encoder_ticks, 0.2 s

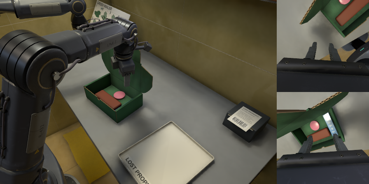R joints -28 28 -15 78 -2 70 39, 525 -92 179, 13 21 -97, -39 -89 -24, 59. L joints -14 30 2 70 -20 86 -32, 520 168 187, 0 0 -100, -77 -64 1, 34. Torso joints 414. Base. Camera 131 -570 623, 54 54 -65, 70 -71 -1
1725,2371,1876,2933,2020,2840,2492,59,1892,2386,2071,2847,1819,3027,1681,34,414,0,0,2048

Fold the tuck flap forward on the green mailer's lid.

1789,2327,1863,2909,2105,2908,2533,56,1895,2397,2086,2823,1807,3041,1606,34,414,0,0,2048
